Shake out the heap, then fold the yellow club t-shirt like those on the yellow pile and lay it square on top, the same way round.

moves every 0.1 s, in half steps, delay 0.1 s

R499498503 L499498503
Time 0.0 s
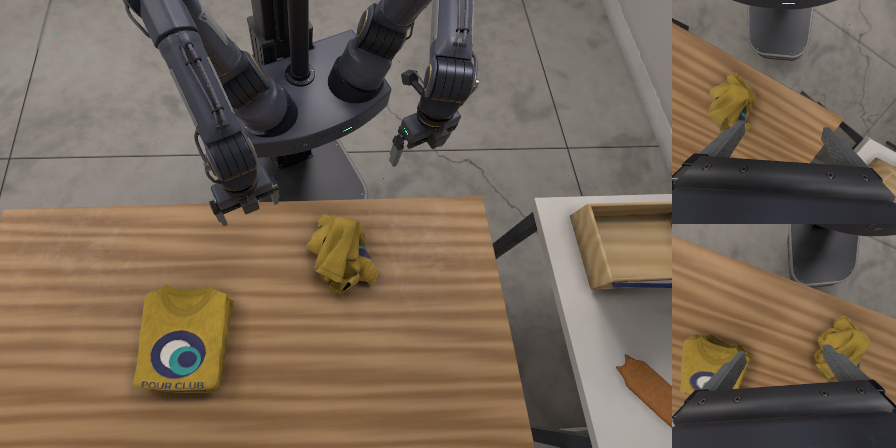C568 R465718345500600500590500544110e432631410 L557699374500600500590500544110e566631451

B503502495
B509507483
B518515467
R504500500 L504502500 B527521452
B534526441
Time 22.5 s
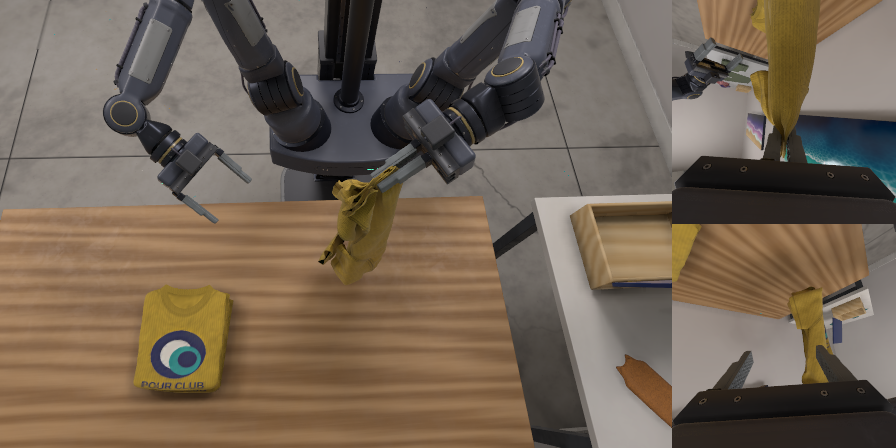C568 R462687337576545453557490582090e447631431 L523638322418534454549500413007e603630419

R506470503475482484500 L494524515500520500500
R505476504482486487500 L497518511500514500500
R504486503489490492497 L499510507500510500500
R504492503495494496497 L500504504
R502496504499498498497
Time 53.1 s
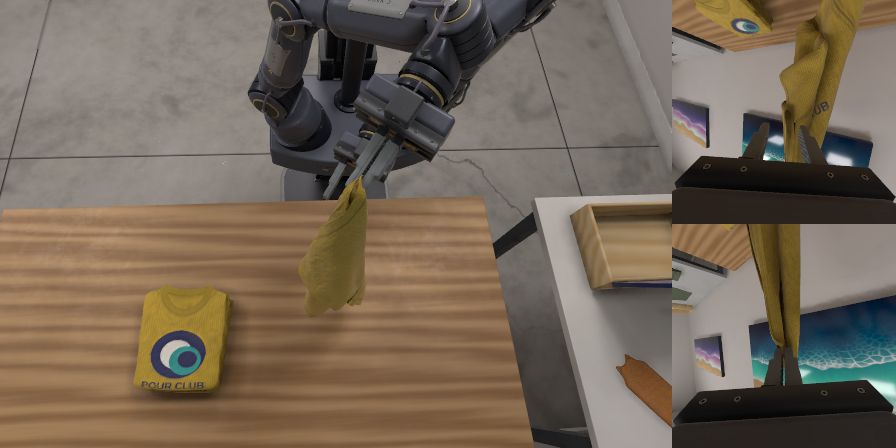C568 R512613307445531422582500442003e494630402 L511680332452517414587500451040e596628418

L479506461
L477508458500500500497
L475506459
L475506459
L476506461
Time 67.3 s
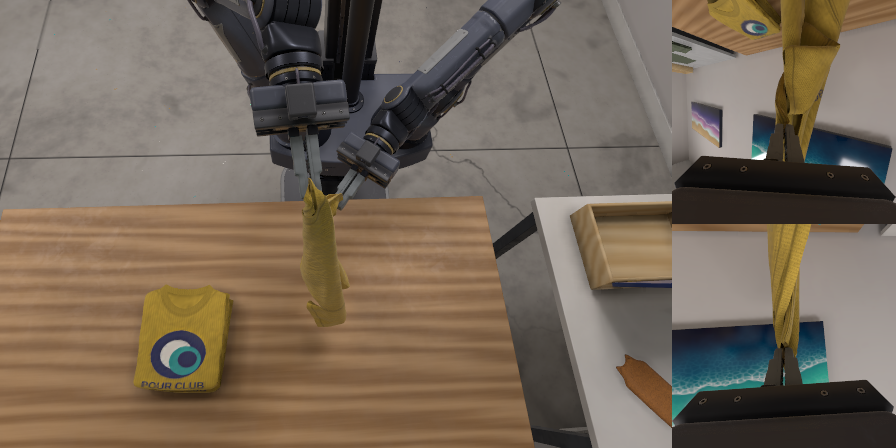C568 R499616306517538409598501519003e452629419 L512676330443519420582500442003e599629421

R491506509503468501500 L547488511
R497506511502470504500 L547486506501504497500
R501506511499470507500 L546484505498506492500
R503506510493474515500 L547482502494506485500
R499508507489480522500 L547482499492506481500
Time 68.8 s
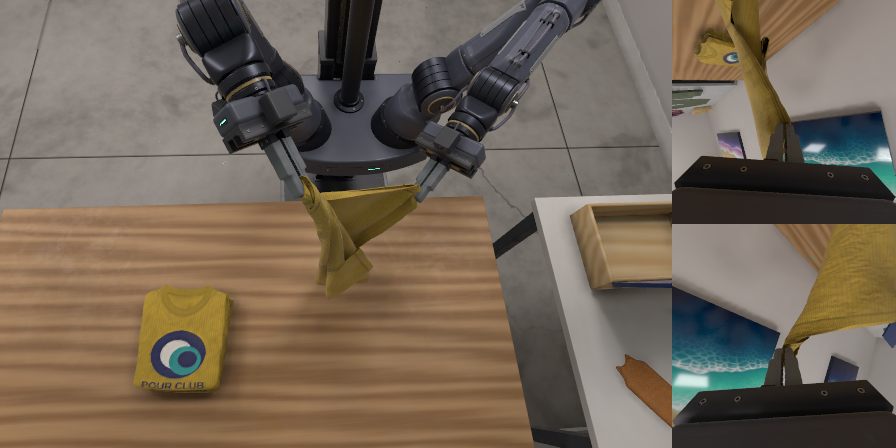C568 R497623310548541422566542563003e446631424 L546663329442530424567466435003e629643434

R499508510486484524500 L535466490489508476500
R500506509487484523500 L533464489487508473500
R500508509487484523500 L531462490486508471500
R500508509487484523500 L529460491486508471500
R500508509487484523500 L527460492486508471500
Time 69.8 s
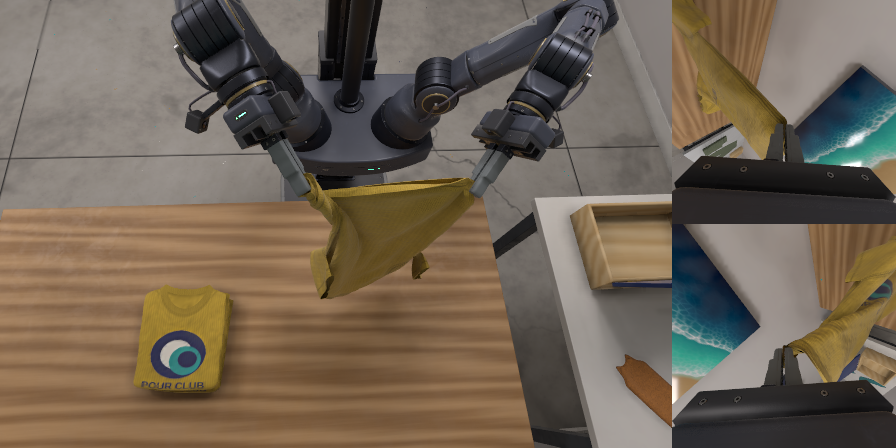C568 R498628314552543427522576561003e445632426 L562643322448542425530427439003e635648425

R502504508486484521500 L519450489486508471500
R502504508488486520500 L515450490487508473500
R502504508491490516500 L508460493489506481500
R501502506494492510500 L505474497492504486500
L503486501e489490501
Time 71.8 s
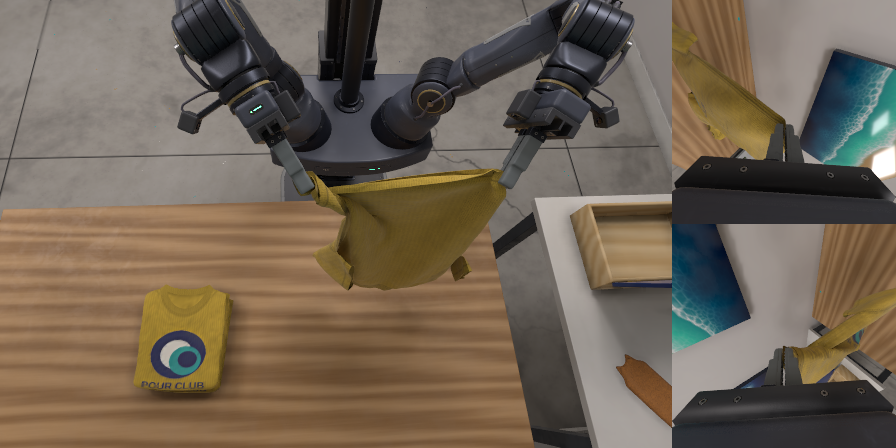C568 R498630315553546429497585553003e445632426 L567630318454546424503415447003e629644420

hold
hold
hold
hold
hold
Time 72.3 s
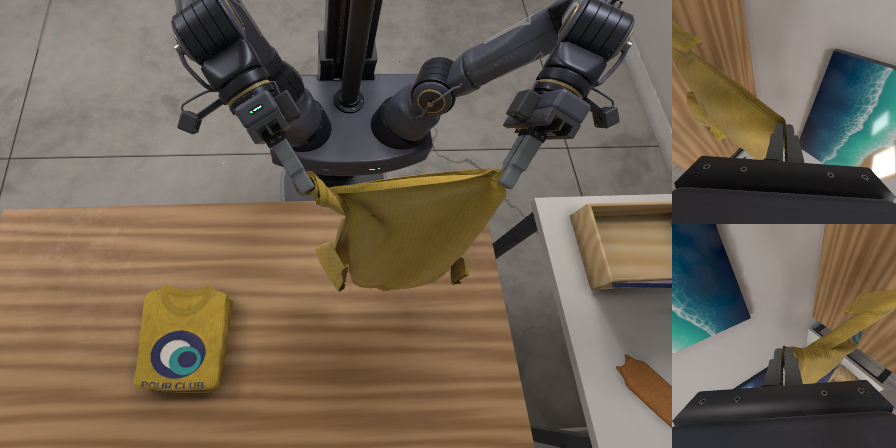C568 R498630315553546429497585553003e445632426 L567630318454546424503415447003e629644420

hold
hold
hold
hold
hold
hold
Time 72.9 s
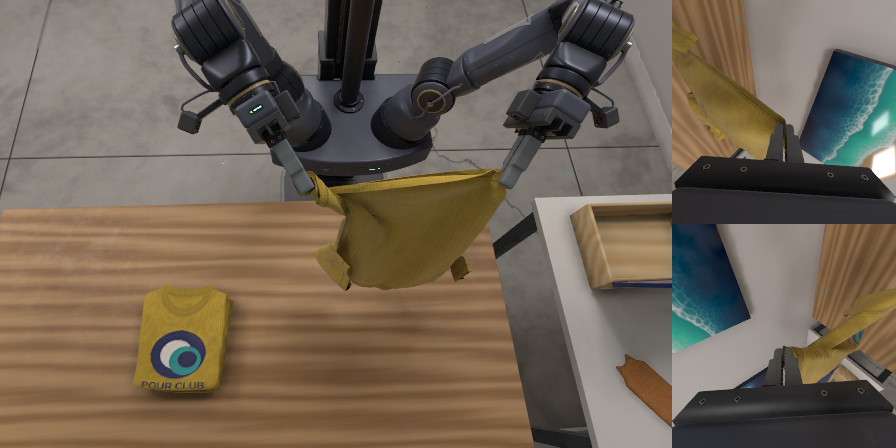C568 R498630315553546429497585553003e445632426 L567630318454546424503415447003e629644420

hold
hold
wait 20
R500498504501502497500
R500498504510508485500
R497498504520518471500
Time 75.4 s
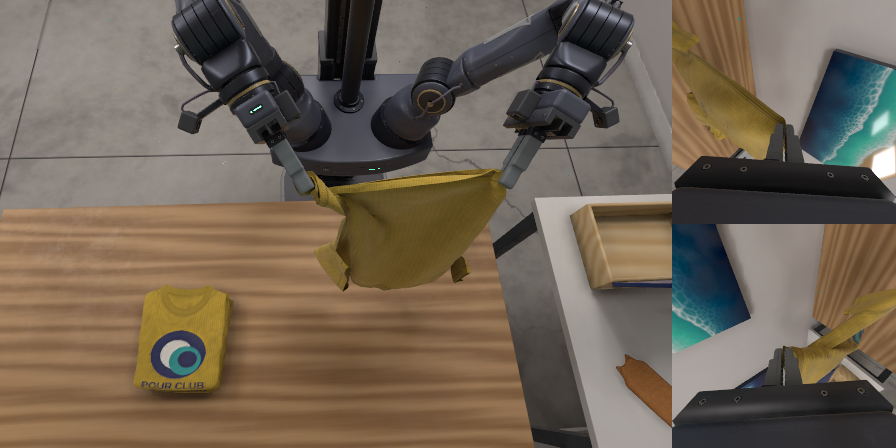C568 R498630315553546429498585553003e445632426 L567630318454546424503415447003e629644420

R497500504535532451500
R499498503549542435500
R499498503556548424500
R499498503556550424500
R499498503556550424500
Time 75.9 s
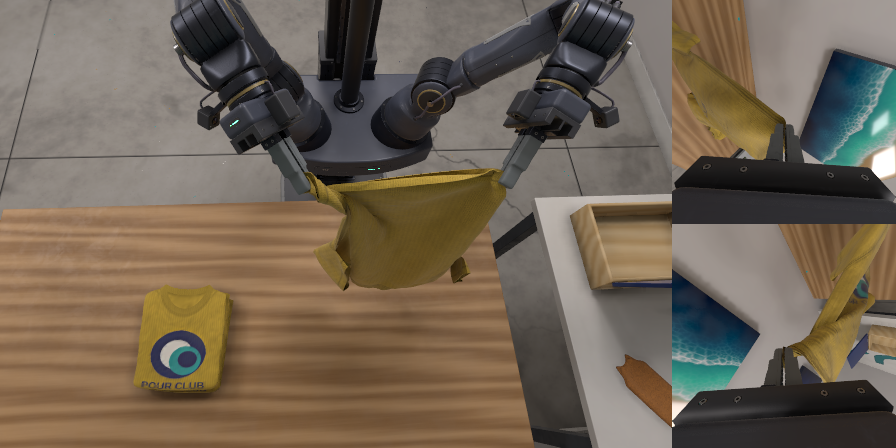C568 R498630315554546429551550571003e445632426 L567630318454546424503415447003e629644420

R499498503557550421500
R500500504557550421500
R500498504558550423500
R499498503558550423500
R499498503557550421500
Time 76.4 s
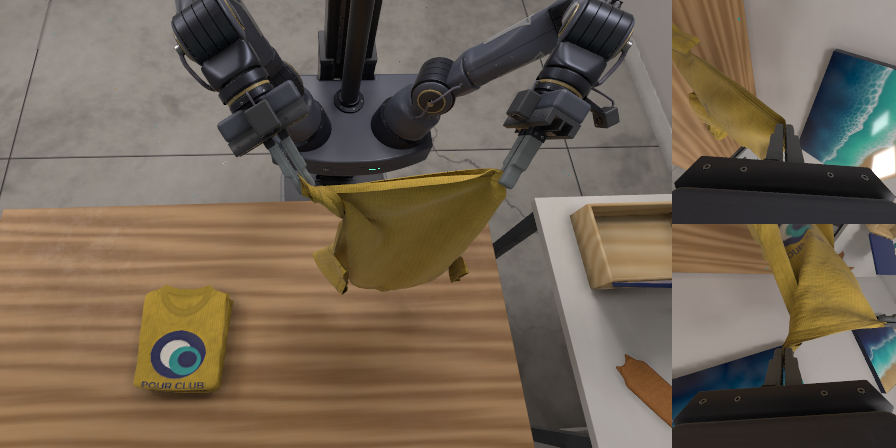C568 R498630315553546429584465541003e445632426 L567630318454546424503415447003e629644420

R499500503557550421500
R499498503555550422500
R499498503556550424500
R498498505554546427500
R499498503534530454500
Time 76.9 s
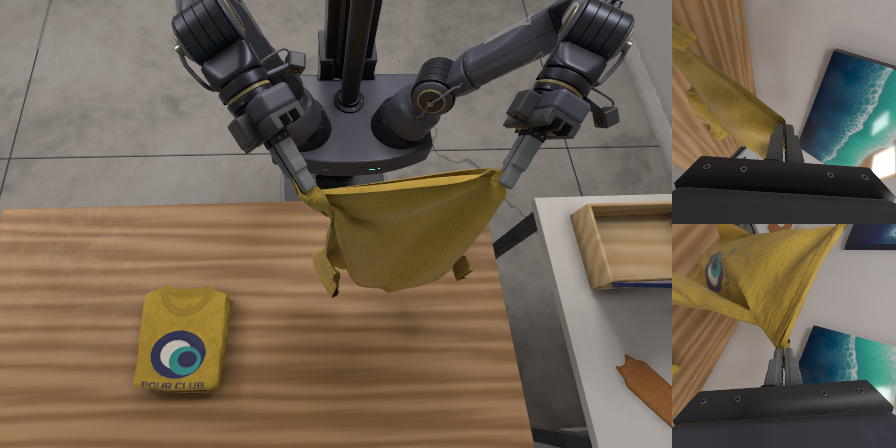C568 R498630315553546429541412474003e445632426 L567630318454546424503415447003e629644420

R499498503513512482500
hold
hold
hold
hold
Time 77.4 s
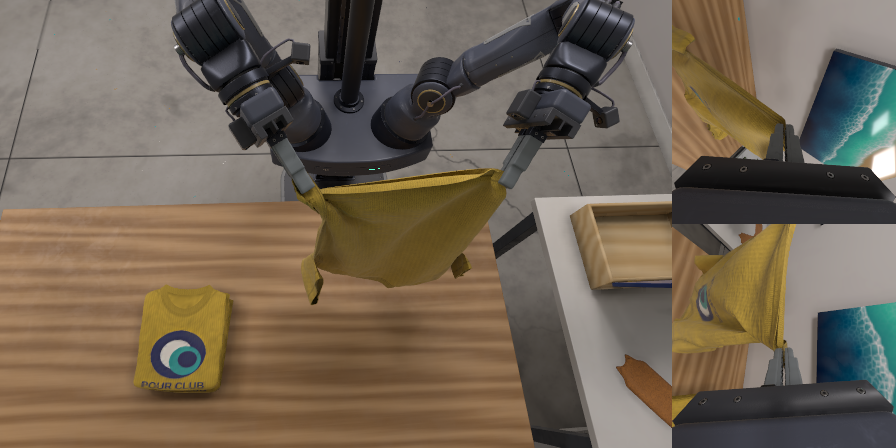C568 R498630315553546429517412456003e445632426 L567630318454546424503415447003e629644420

R500498504
hold
hold
hold
hold
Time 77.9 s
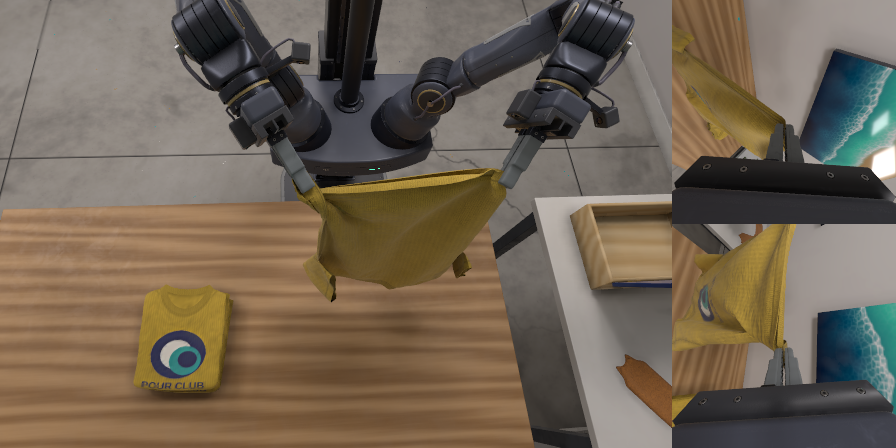C568 R498630315553546429518412456003e445632426 L567630318454546424503415447003e629644420

hold
hold
hold
hold
hold
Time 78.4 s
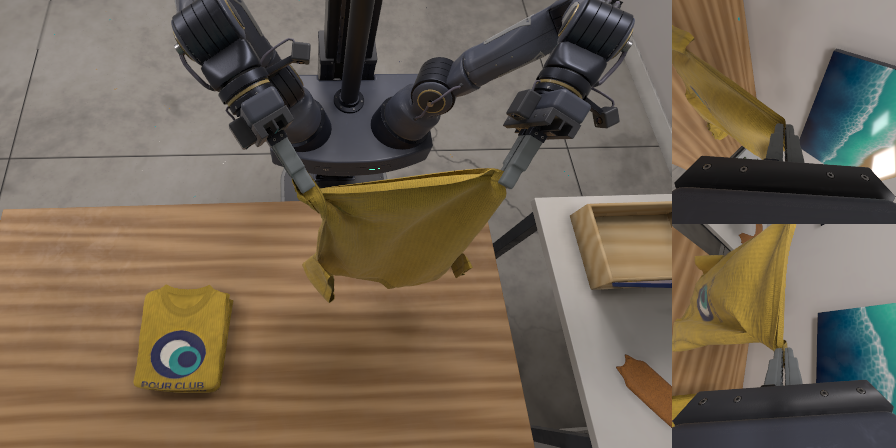C568 R498630315553546429518412456003e445632426 L567630318454546424503415447003e629644420

hold
hold
hold
R500498504503502496500 Le498496505
R500498504506506490500
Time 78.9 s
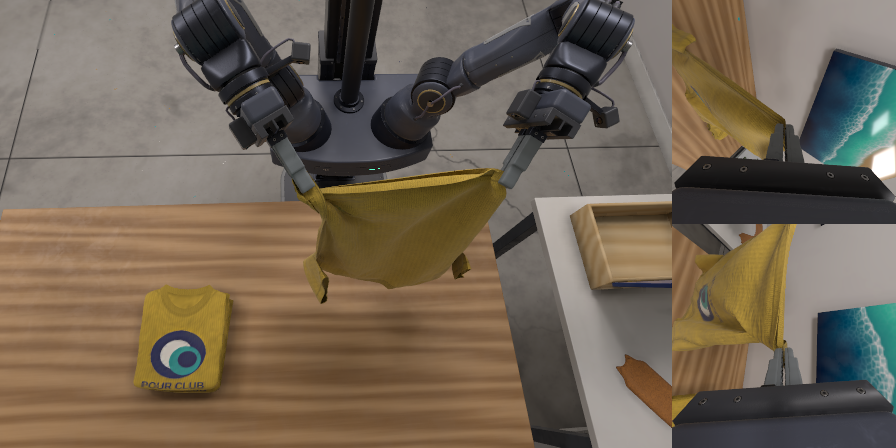C568 R498630315553546429517412456003e445632426 L567630318454546424503415447003e629644420

R498498505511510483500 L500498504e492492511
R496498505517514477500 L501498506e492492514
R496498505520518473500 L501498506e496496509
R498498505521518472500
R498498505521518472500 L501500506
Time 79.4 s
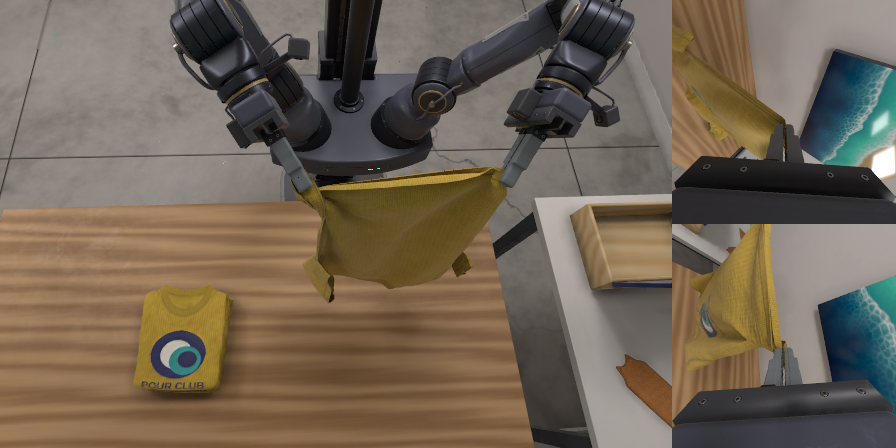C568 R498630316553546429495418443003e445632427 L567630319454546424503415447003e627642422

R496498505520518471500 L501498506
R497500506519518472500 L501498506
R497500506520518471500
R498498505521518472500 L503498505
R497496504521518472500 L503498505
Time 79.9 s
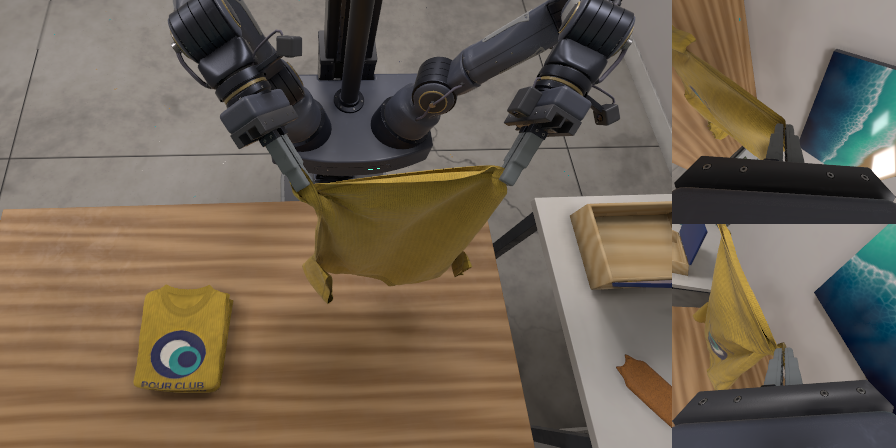C568 R497630317554546429465436432003e445632428 L567630320454546424503415447003e628642423

R496498505520518473500
R497500506520518473500 L498498505
R497500506521518472500 L499498507
R497498506520518471500 L501498506
R497498506520518471500 L503500505
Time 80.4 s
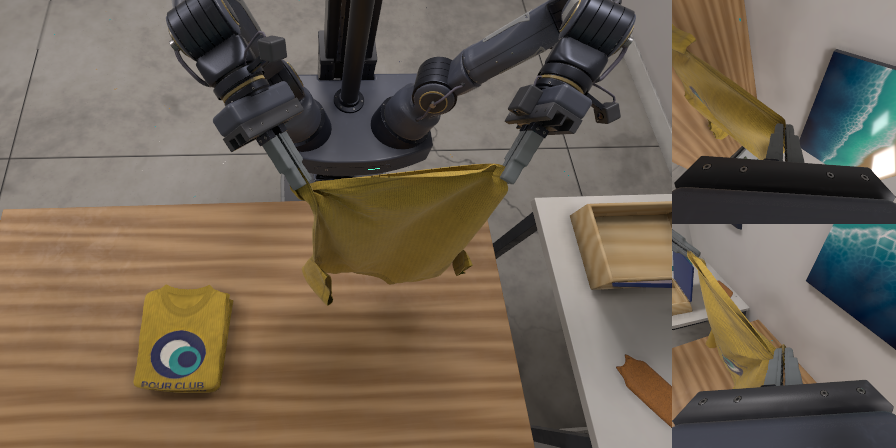C568 R496630317554546429440462430003e445632428 L568630320454546424503415447003e628643423

R497498506520518473500e493504499 L503498505
R497498504520518473500
R497498504518516474500 L500498504
R496498505515514481500
R498498505509508488500 L500498504
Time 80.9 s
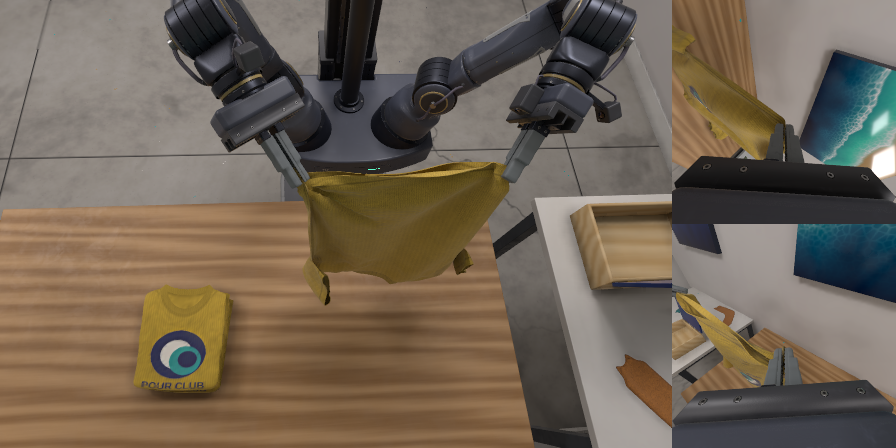C568 R496630318554546429423491436003e444632429 L568630321454546424503415447002e629643423

R500498504503504494500
hold
R499498503
hold
hold
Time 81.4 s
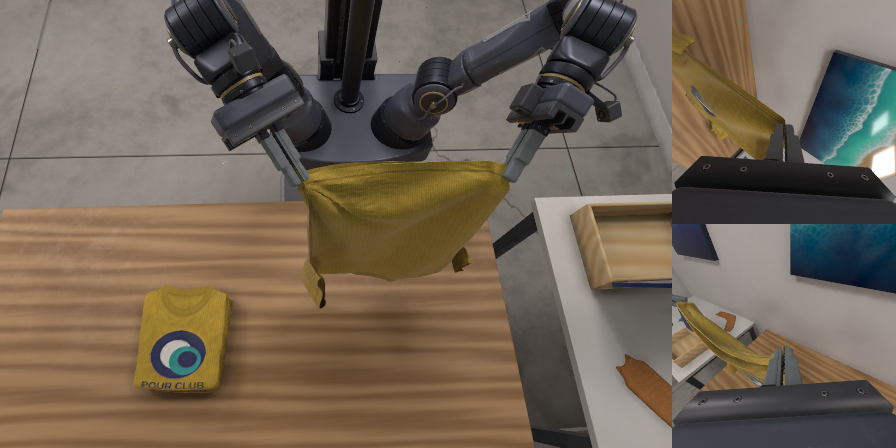C568 R496630318553546429421496438003e444632429 L568630321454546424503415447002e629643423

hold
hold
hold
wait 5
R495484503 L503484505
R492466502 L506468503
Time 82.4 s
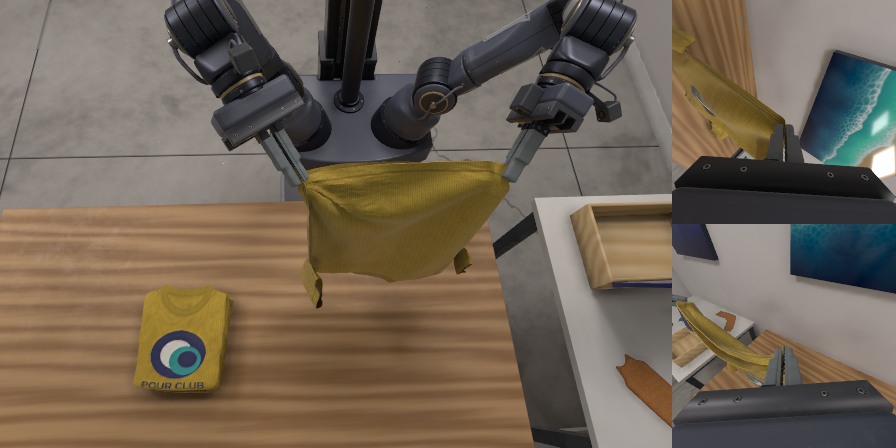C568 R496629318553546429422496438003e444632429 L568630321454546424503415447002e629643423

R490448499 L508450498e464474501
R491452491 L510450490e451464506
R494524476 L506520478e481486515
R499598464 L502598467e521512514
R502592474 L504594475e529520507
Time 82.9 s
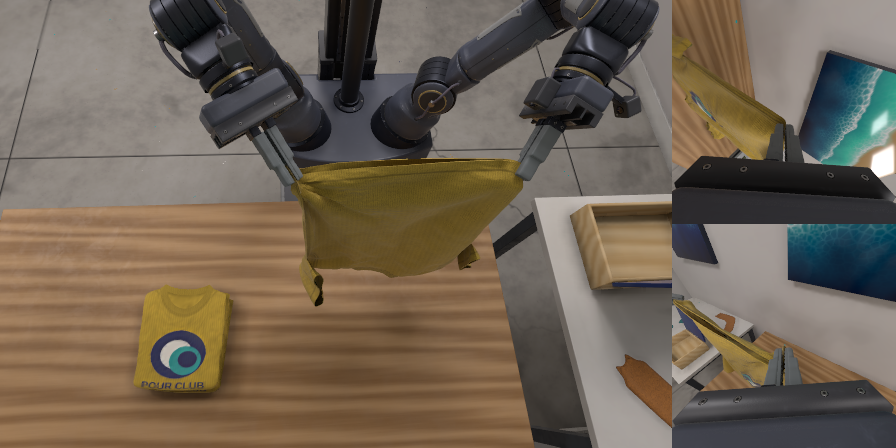C568 R494627314553546429422496438003e446631425 L570627317454546424503415447002e622638424

R500530496 L501530497
R499434535 L499434535
R497362565 L496362564
R496388555 L496388555
R497460520 L496458523
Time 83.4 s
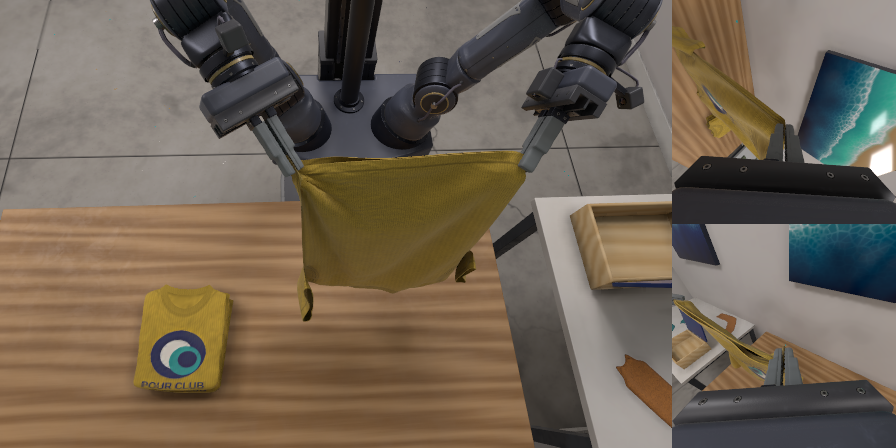C568 R494618320554545429422495438003e445632427 L570618323454546424503415447002e621638427

R503566469 L503566469e530518493
R505634438 L505634438e552532487
R501612452 L504612452
R498538488 L500538487
R496456525 L498456526
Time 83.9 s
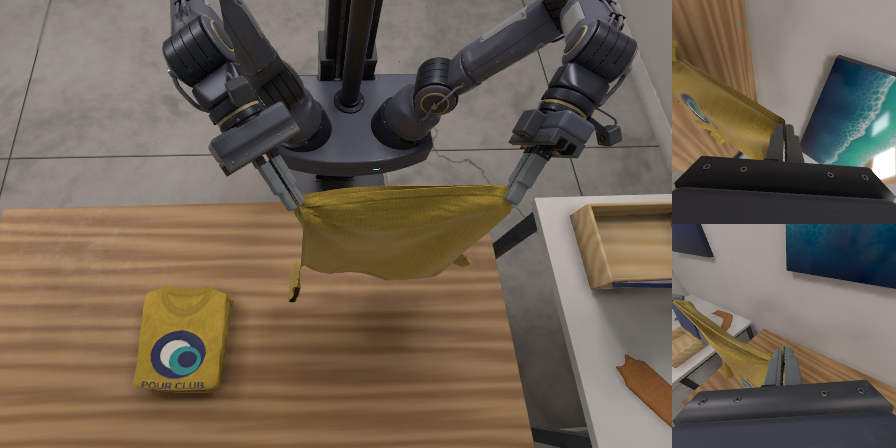C568 R494636311553546429422496438003e446631426 L571636314454546424503415447002e626641425

R496408548 L496408548
R497438540 L499440539
R500500516 L498500517
R503534501 L500534500
R502528499 L500528500
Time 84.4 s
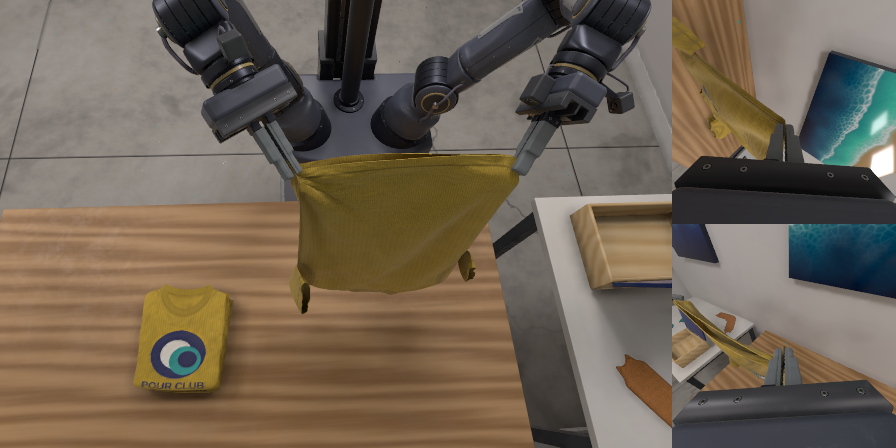C568 R494627318553546429421496438003e444632428 L570627321454546424503415447002e624639427

R499514503 L499514503
hold
hold
hold
hold
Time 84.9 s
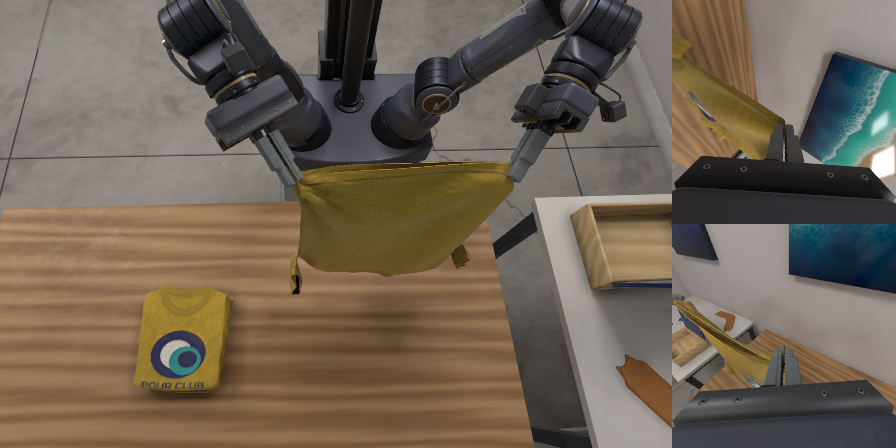C568 R494630318553546429421496438003e444632429 L570630321454546424503415447002e626641428

hold
hold
hold
hold
hold
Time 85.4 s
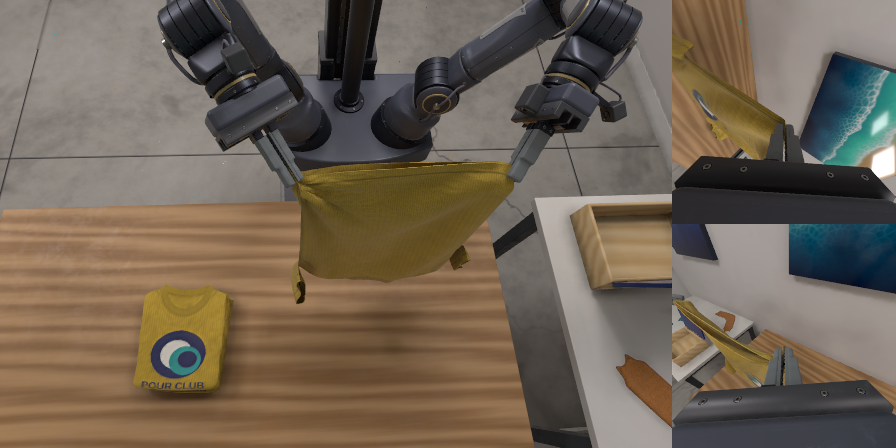C568 R494630318553546429422496438003e444632429 L570630321454546424503415447002e626641428

hold
hold
hold
hold
hold
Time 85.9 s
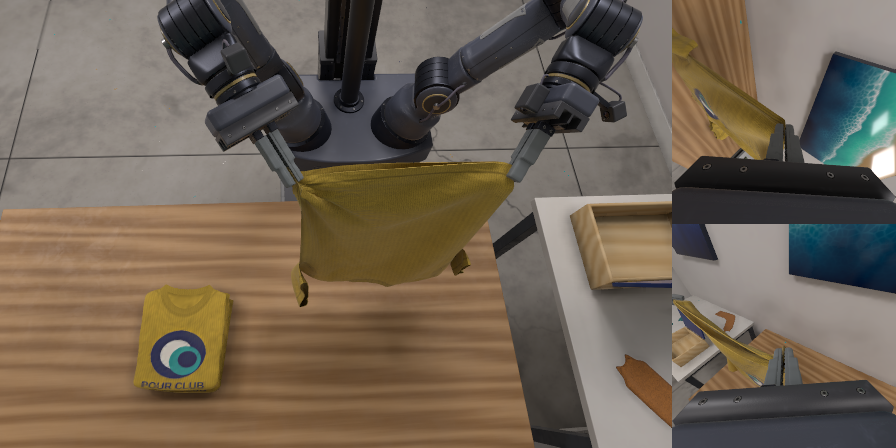C568 R494630318553546429422496438003e444632429 L570630321454546424503415447002e626641428

hold
hold
hold
hold
hold
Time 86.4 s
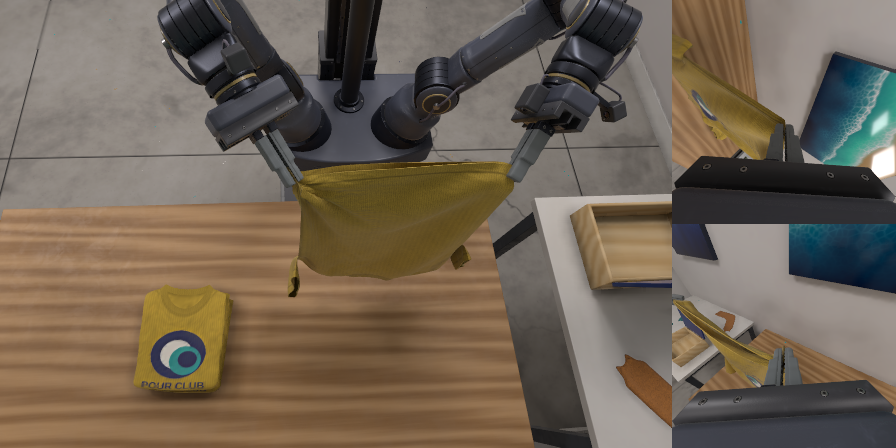C568 R494630318553546429422496438003e444632429 L570630321454546424503415447002e626641428

hold
hold
hold
hold
hold
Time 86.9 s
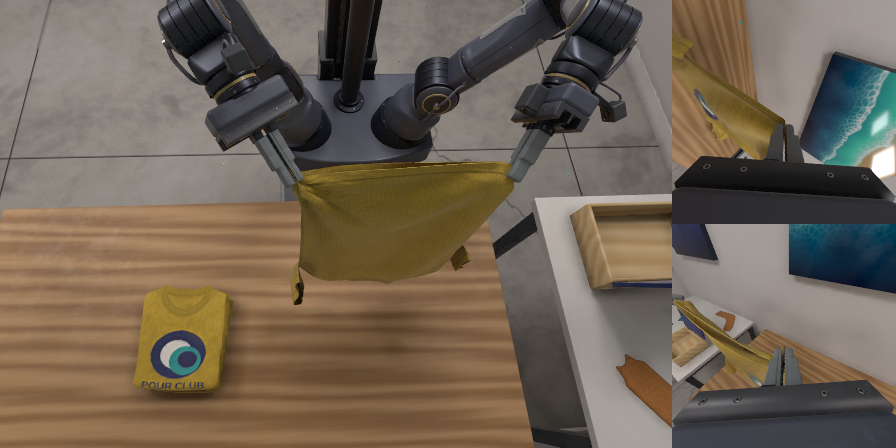C568 R494630318553546429422496438003e444632429 L570630321454546424503415447002e626641428

hold
hold
hold
hold
hold
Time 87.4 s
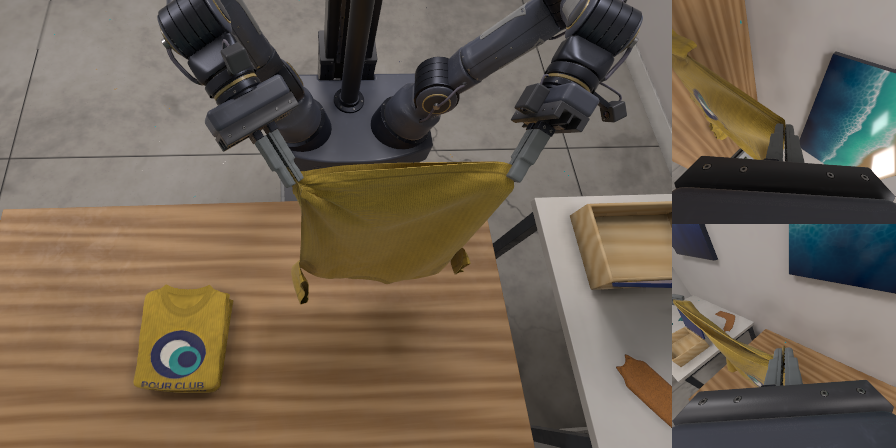C568 R494630318553546429422496438003e444632429 L570630321454546424503415447002e626641428

hold
hold
hold
hold
hold
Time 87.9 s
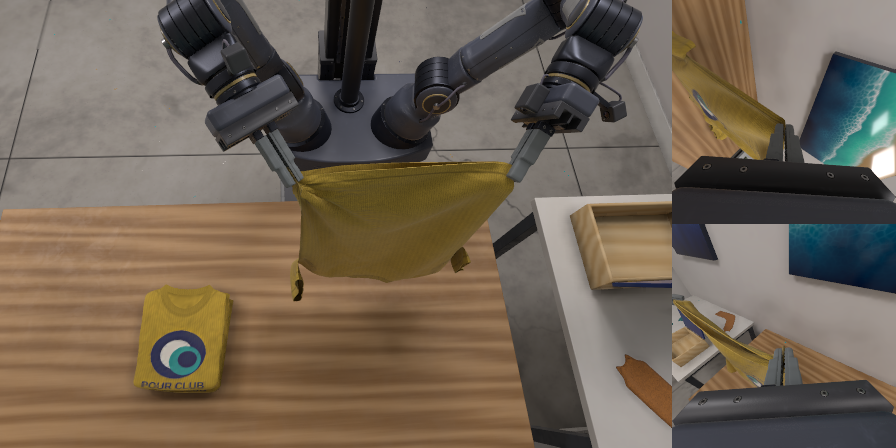C568 R494630318553546429422496438003e444632429 L570630321454546424503415447002e626641428

hold
hold
hold
hold
hold
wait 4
